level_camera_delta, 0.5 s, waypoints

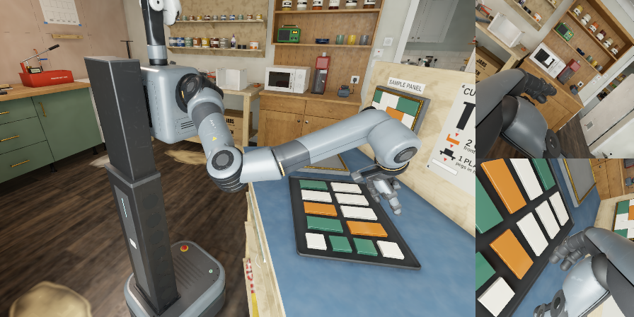R 404 371 498, 46 86 -21, 10 18 98, 62, tips 17 8 124, 27 87 125, 6 87 124, -13 40 66. L -191 193 1397, 99 15 3, 2 7 -100, 96, tips 17 13 122, 29 -106 123, 6 -107 125, -18 -107 121. Base. Camera 509, 1 45 89, 100 -2 0

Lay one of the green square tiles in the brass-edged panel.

R497500500501501501495t500501500i499497500m500497500r500500500 L500500500 B500500500
